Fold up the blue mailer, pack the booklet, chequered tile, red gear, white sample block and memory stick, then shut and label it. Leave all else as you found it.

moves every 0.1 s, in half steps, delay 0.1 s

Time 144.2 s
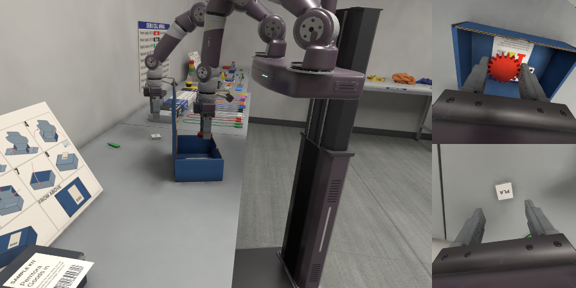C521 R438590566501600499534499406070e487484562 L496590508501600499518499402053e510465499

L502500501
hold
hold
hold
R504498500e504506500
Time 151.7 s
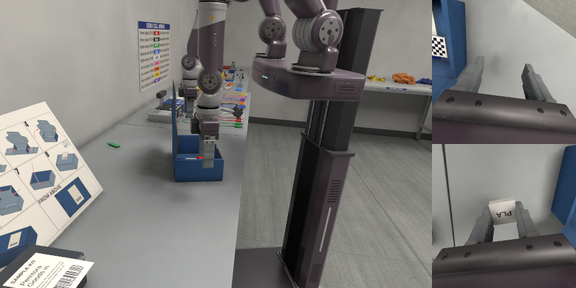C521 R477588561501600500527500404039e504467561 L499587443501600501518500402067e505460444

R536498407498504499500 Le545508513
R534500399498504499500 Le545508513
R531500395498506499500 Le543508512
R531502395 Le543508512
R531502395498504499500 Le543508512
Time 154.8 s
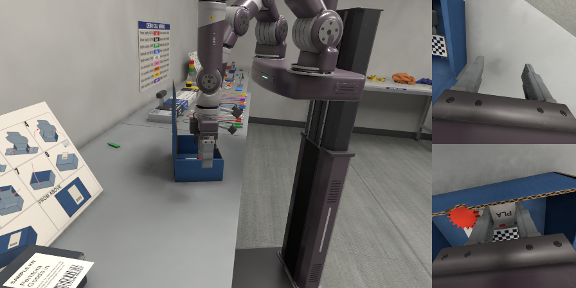C521 R499613490502600500517499402039e514491510 L498586442501600501518500402067e506459445

hold
hold
R501502503
R502504501
hold
hold
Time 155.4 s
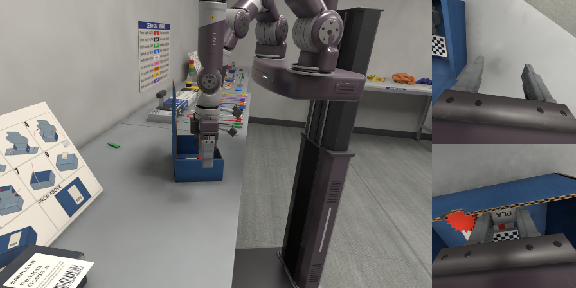C521 R499614490501600499517499402039e514492510 L498586442501600501518500402067e506459445

R501502503500500500514 L541498507
R501494503 L581498512
R502458501 L594498512
R502418501 L590498512
R501400503 L556498509
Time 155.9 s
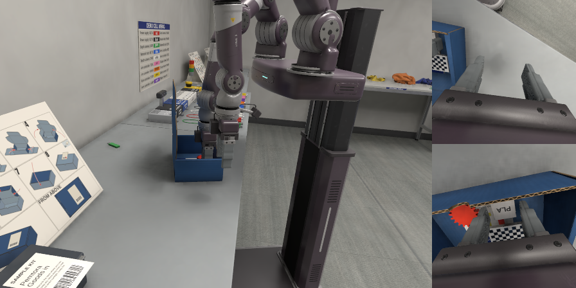C521 R499608490501600499517499402053e515488510 L514586444500600500518500402067e512459444

R499402511
R500428538
R503456566 L499498502
R506476589
R507488605
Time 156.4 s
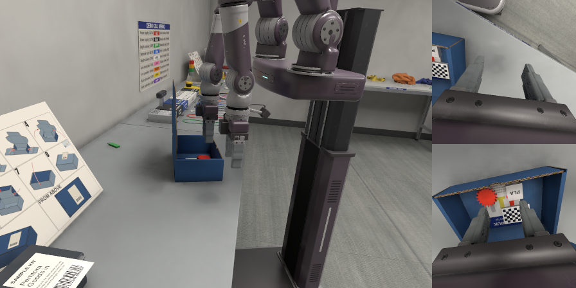C521 R499589500501600498517498402053e517468518 L518586445501600501518500402067e514459443

R507492610
R507494610
R507494610
R507494610
R508494611
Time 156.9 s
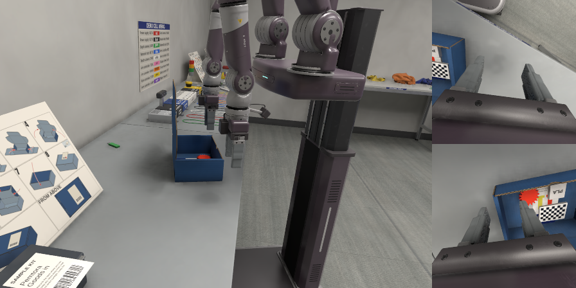C521 R500587529501600498517498402053e515463536 L518586445501600500518500402067e514459443

R508496611
R508496611e482492574
R507496604e482492569
R508498566e485494544
Re484498514
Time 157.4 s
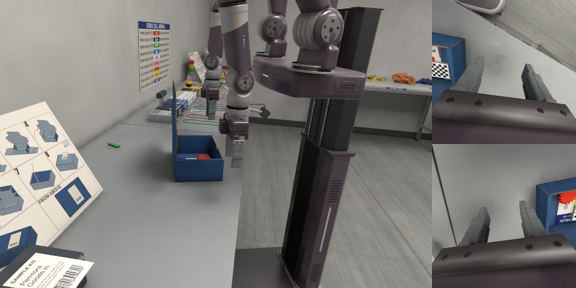C521 R500586556501600498517497402053e515461557 L518586445501600500518500402067e513459443

R506500505
hold
B501500500
B509499501
B523498504
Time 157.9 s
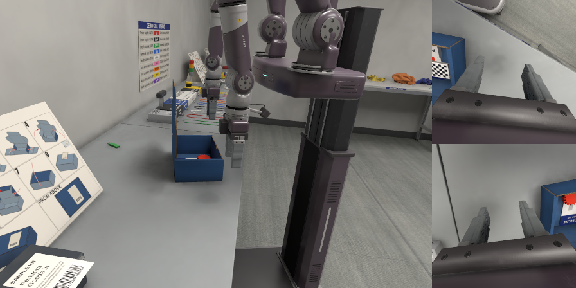C521 R501586558501600499517499402053e513460558 L518586445501600500518500402067e513459443

B537497506
B545496506
B546495506
B539496506
B526498504
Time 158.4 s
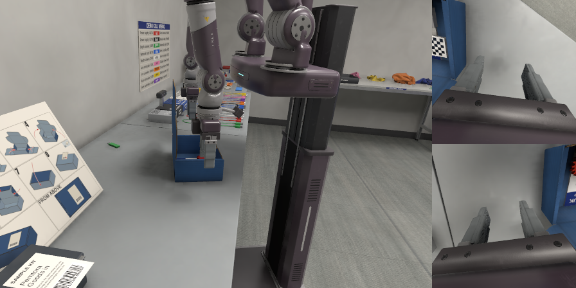C521 R477586555502600499519499402053e492460556 L497587442501600500520500402067e495459441

B511499502
hold
hold
hold
hold
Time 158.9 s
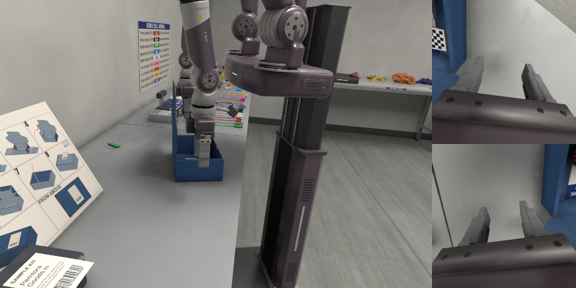C521 R475586554501600499520499402053e486460555 L495586442501600500521500402067e489459440

hold
hold
hold
R500498504500502500496
R470500525500510500500
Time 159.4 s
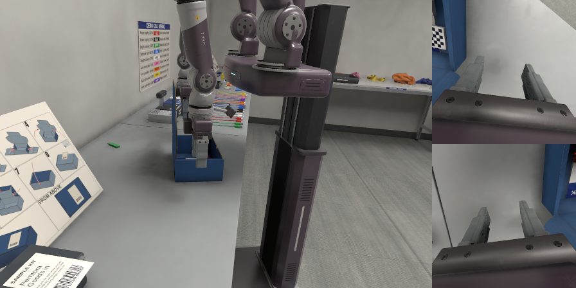C521 R473586554501600499520499402053e486460555 L494586442501600500520500402067e489459440

R435502546499520502500
R422506547498524499500
R421506535500526500500
R421508511502526501500
R420510486502526501500
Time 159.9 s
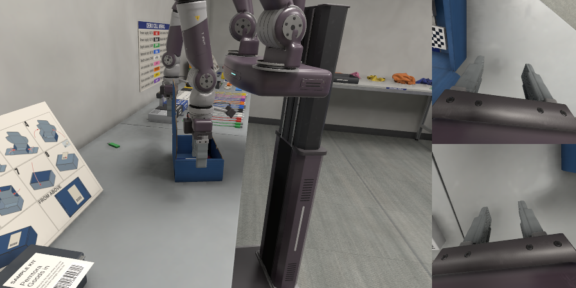C521 R457587563501600498503498400049e479464561 L494586442501600500521500402067e489459440

R418512467502526501500
R419512456500524500500
R418512454499524502500
R416512453499526502500
R419514452499526502500
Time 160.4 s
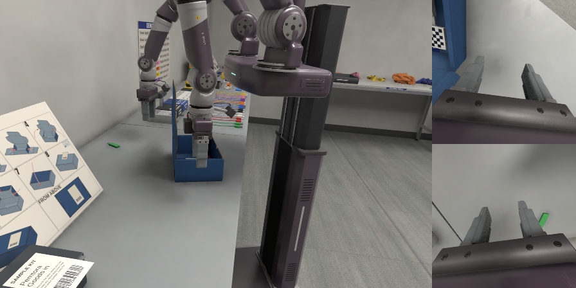C521 R432591553502600499476499403049e468473555 L494586442501600500520500402067e489459440

R419514452499526502500
R418512454499526502500
R416512453499526502500
R417514451499524502500
R424512454499522502500
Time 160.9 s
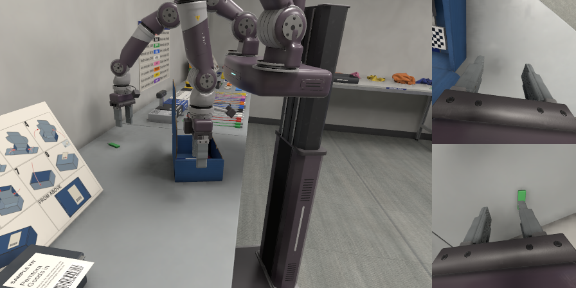C521 R409595540502600499453500412049e458487548 L494586442501600500520500402067e489459440

R454506471501514503500
hold
R500498500
hold
R502504501
